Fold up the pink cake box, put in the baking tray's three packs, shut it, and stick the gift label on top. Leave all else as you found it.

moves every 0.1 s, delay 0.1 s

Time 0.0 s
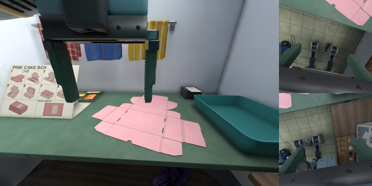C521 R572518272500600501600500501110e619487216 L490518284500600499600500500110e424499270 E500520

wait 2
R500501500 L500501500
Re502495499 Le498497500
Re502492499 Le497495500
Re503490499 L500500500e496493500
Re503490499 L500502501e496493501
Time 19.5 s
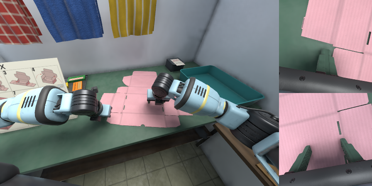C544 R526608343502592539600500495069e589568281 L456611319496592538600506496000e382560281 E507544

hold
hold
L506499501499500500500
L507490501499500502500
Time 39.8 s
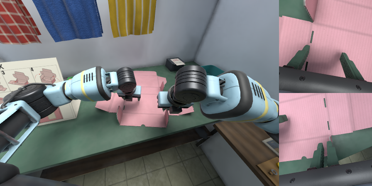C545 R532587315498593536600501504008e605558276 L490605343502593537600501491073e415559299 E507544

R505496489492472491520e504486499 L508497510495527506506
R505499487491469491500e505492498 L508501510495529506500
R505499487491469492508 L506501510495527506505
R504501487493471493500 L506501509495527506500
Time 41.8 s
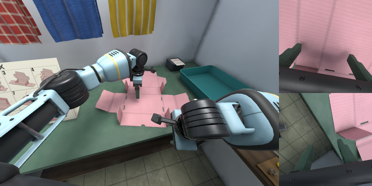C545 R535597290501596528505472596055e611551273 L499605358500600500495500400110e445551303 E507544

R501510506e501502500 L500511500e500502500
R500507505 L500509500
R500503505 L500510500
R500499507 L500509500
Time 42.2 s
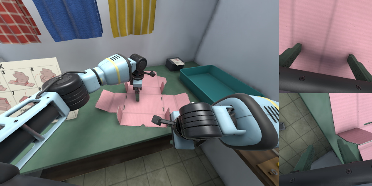C545 R535602292501596528504472596055e612552272 L499611358500600500495500400110e445552303 E507544

R501495510 L500511500
R501488516 L500512500
R501482522
R501482529
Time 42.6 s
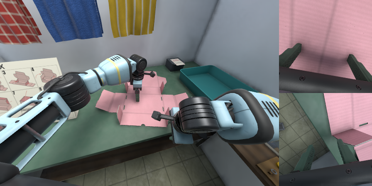C544 R536599296500596528504472596054e612551273 L499611359500600499495499400110e446553304 E507544

R502486533
R502492535
R502498531
R501503508
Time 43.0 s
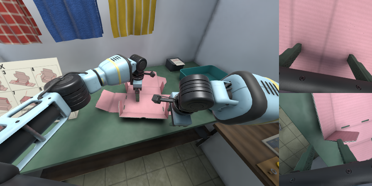C544 R536592308500596528503472596055e610547275 L499611359500600499495499400110e446553304 E507544

R499506482e502500498
R495511466e502503498
R489515465e496507502
R479512479
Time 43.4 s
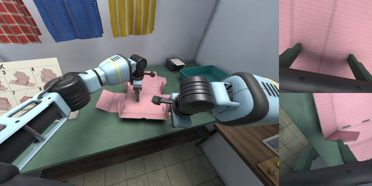C544 R535594304501596529504471596055e611547274 L499611359500600499495499400110e446553304 E507544

R471507495499500500505
R468506510
R470508520500500501510
R472509525
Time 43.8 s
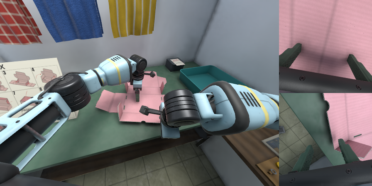C544 R524598300501596528504472596060e601550280 L499611359500600499495499400110e446553303 E507544

R475508525500500501500
R484505516
R494502506
hold
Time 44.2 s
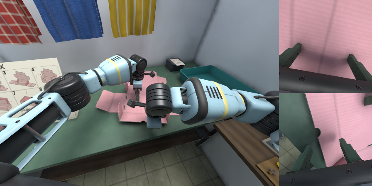C544 R514601308500596528504472596065e591552284 L499611359500600499495499400110e446553303 E507544

hold
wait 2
R501501502
hold
hold
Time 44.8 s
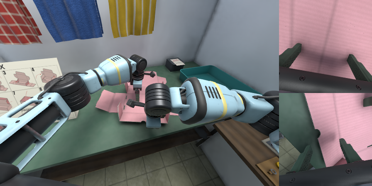C544 R514601309499596528504472596065e591552284 L499611359500600499495499400110e446553303 E507544

hold
R500509507499500500500
R499515514498500501500
R500507518497500503500
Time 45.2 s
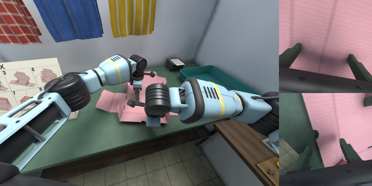C544 R514603310499596527504473596065e591553284 L499611359500600499495499400110e446553304 E507544

R501494519497500504500
R501487517497500504500e503491500
R501488517498500504489
R502496516495500505500
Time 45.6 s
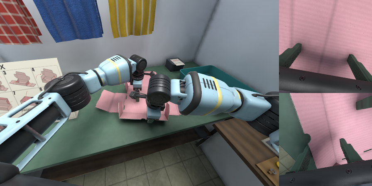C544 R514600317494597522505478597066e591553284 L499611359500600499495499400110e446553304 E507544

R502505514492500505478
R502513512490499504500
R501517511490499503480
R500519507491499502500
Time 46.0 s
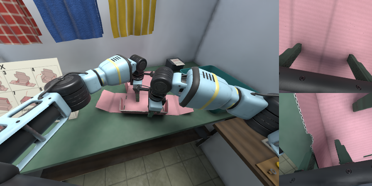C544 R514602321487599510505491599037e591554284 L499611359500600499495499400110e446553304 E507544

R500518504493499501470
R501513502496500500500
R501507502
hold
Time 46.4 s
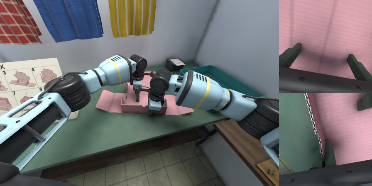C544 R514607322486599502505499600003e589558284 L499611359500600499495499400110e446553304 E507544

hold
R500502501499500500500 L493496511503500499500
R499501500 L486482520505500498500
R499503500 L477475522505500497500
R499506499 L472480514504500496500
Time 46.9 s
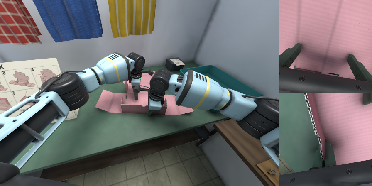C545 R514607322486599502505499600003e589558283 L496608362501600502495502400110e444551303 E507544

R499509499 L464494508503500496500
R499512499 L461503504502500497500
L474506502
L491503501
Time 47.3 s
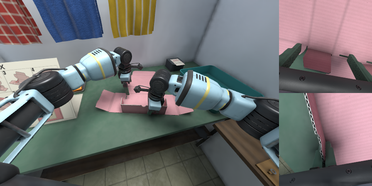C544 R514607323486599502505498600003e589558284 L482604367506600507496507400110e429551304 E507544

L500501501
hold
hold
hold
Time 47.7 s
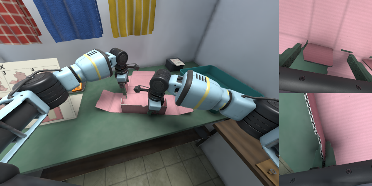C544 R514607323486599502505498600003e589558284 L479604367507600507496507400110e427551303 E507544

L500502502
L500502503
hold
hold
hold
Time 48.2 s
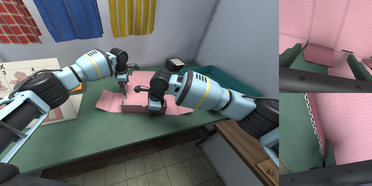C544 R514607323486599502505498600003e589558284 L479604367507600507495507400110e427551303 E507544

L500502499
L500502496e494497500
L500502495
L500499494499500499500
L499494492496501500500
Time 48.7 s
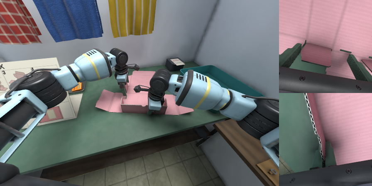C544 R514607322486599502505498600003e589558284 L479604365507600507496508400110e425550303 E507544

L499488490494501500500
L500484486492501500500
L499484484490501501500
L499487481491501501500
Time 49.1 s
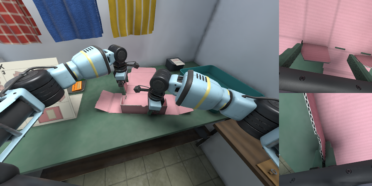C544 R514607322486599502504499600003e589558284 L479599361507600501495502400110e424548303 E507544

L499491478494500500500
L499495478496500500500
L499500478
L500503478498500500500
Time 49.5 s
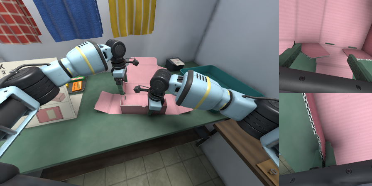C544 R514607322485599501503499600003e589558284 L479593354507600495495496400110e421546303 E507544

L499507478
L499510479497500500500
L498512481496500501486e489504496
L498515484e494504498
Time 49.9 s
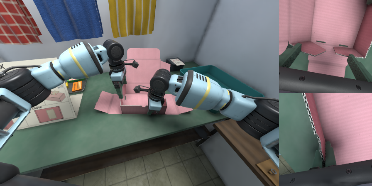C544 R514607322485599501503499600003e589558284 L478591346507600498495499400110e414547301 E507544

L499517489496500500484
L499518495498500500500
L500518499501500500492
L501517501
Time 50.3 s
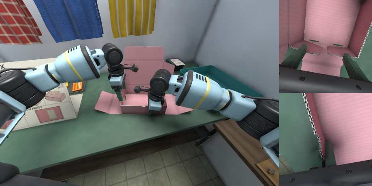C544 R514607322485599502503499600003e589558284 L478593341507600500495500400086e410548300 E507544

L503514502
hold
hold
hold
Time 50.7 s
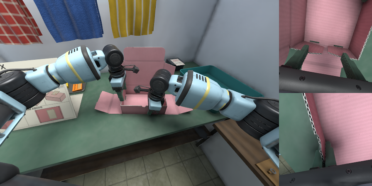C544 R514607322485599502503499600003e589558284 L479594341507600502495502400078e410548300 E507544

R499506502499502499523
R500497502499502499525
R501478501500503500500
R502458500501504501500e507475501
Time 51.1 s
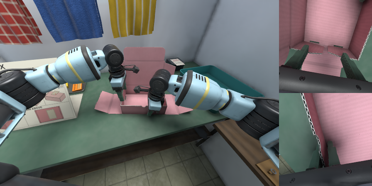C544 R514607322486599501504500600020e588558284 L479594341507600502495502400078e410548300 E507544

R505453501501506501500
R509459503501509501493
R519474507500517502500
R529488511499525503488
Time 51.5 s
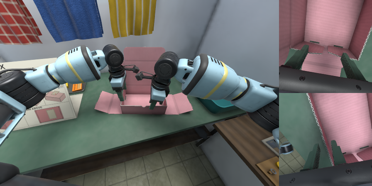C544 R516588322484599504513498599025e592548284 L479594341507600502495502400078e410548300 E507544

R534496512498530504500
R535498513498531504494
R536498513498531503500
R537499513499531503495e524498486
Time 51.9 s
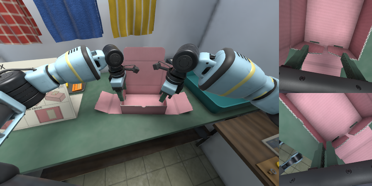C544 R530584326482598510552501585005e602548280 L479594341507600502495502400078e410548300 E507544

R538502513500530503500e525499484
R540505513501528503500e525502482
R542510513503526503500e525505480
R544514513505524502500
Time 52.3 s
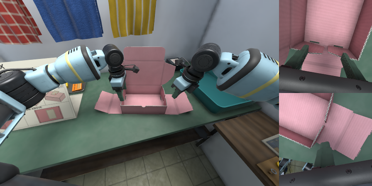C544 R546584331483597517584505554000e612548273 L479594341507600502495502400078e410548300 E507544

R546517513506524501500
R547517513506524501500
R548517513506524501500
R546516512506522501500
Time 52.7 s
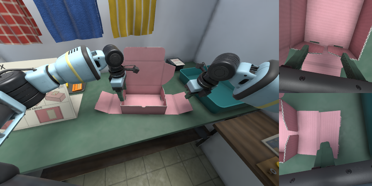C544 R566591336489595530598505521000e623552263 L479594341507600502495502400078e410548300 E507544

R529511508504514501500
R510505504
hold
hold
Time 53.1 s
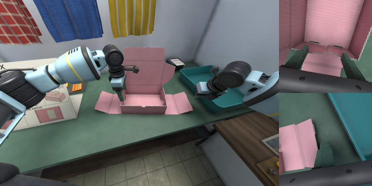C544 R579595339495592538600506500000e627554258 L479594341507600502495502400078e410548300 E507544

hold
hold
R499502502
hold
R499502502
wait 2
R500502502
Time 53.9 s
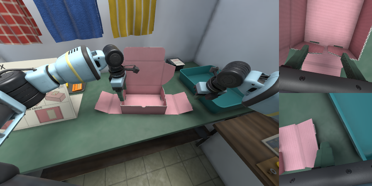C544 R578595339495592538600506500000e627554258 L479594341507600502495502400078e410548300 E507544

R498510503500500502500e501501499
R495524505500500505500e500507499
R493529506500500507500
R491525504500500507500
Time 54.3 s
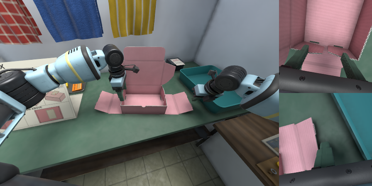C544 R577601340491592538599510500000e627555258 L479594341507600502495502400078e410548300 E507544

R491510502500500506513
R490494501
R488483502500500501525
R483481502
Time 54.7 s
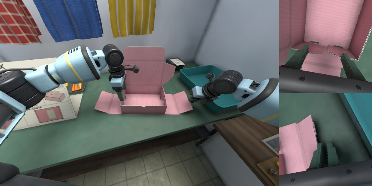C544 R574602341485591538599517499017e627558257 L479594341507600502495502400078e410548300 E507544

R480484502499499501513
R481482502
R480483502500500501513
R480485502500500502500
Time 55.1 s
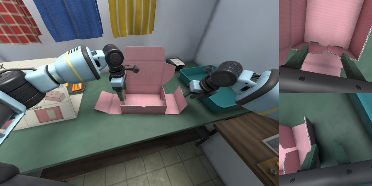C544 R566593340483591538598518500043e624556261 L479594341507600502495502400078e410548300 E507544

R480489502500500505512
R479493502500500509500
R477499502500500513510e499504500
R475503502500500515500
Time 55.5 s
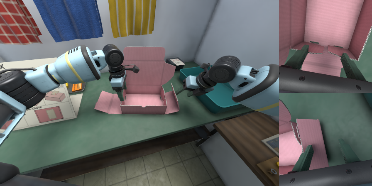C544 R558588340475589538596528500067e622555264 L479594341507600502495502400078e410548300 E507544

R475508502500500516500
R475512502500500516500
R476512502500499516497
R476510502500499515500
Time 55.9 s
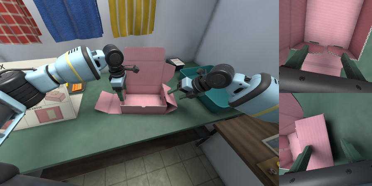C544 R547591341454580539587549500069e622561263 L479594341507600502495502400078e410548300 E507544

R477507502499500510493
R478504502499500501500
R480503502500500494500
R482505503500500490500
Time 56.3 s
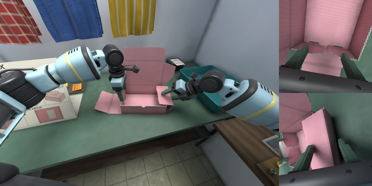C544 R537593341447576538582558500060e619566264 L479594341507600502495502400078e410548300 E507544

R484506505500500488500
R487508506500500486500
R491507506500500485496e480486519
R495507507499500484500
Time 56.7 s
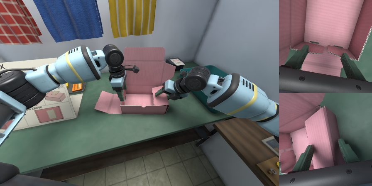C544 R531595342461584538591542500060e611563271 L479594341507600502495502400078e411548300 E507544

R498506507500500485490
R501507505500500487490
R501508504501500488495
R504510505504501488500
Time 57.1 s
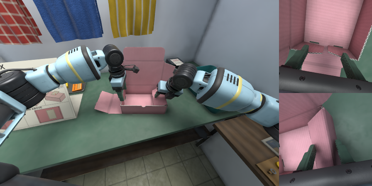C544 R531597343480590538598521500044e604558277 L479594341507600502495502400078e410548300 E507544

R507511506508501491496
R510511506511501494500
R510510506512501494490
R506507506511501492500
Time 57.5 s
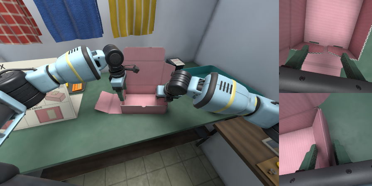C544 R534601344492586550600509500034e603558278 L479594341507600501495502400077e411548300 E507544

R505506506508501492488
R505507504503501495500
R506506503500501498490
R505505503499501499488
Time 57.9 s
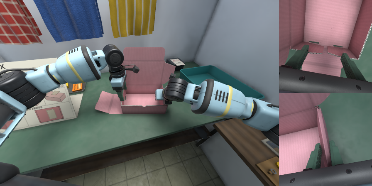C544 R535602345499581558600501500017e603559278 L479594341507600501495502400077e411548300 E507544

hold
hold
R501505503
R501510503500500499496e500500500
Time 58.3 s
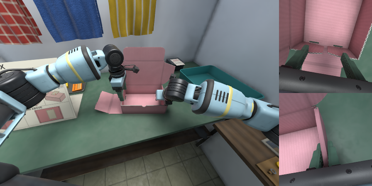C544 R535603345499582558600501500011e603559277 L479594341507600501495502400077e411548300 E507544

R501513503
hold
hold
R500510502
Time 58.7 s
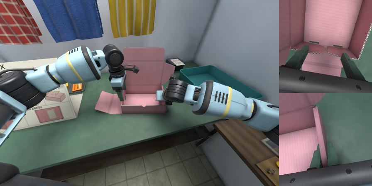C544 R535604346499581559600500501009e603559277 L479594341507600501495502400077e411548300 E507544

hold
hold
R504510502499501491500
R507511502499501485511
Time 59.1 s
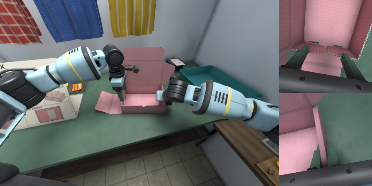C544 R535604346500581559600500500009e603559277 L479594341507600501495502400077e411548300 E507544

R507511502498501487500
hold
hold
hold
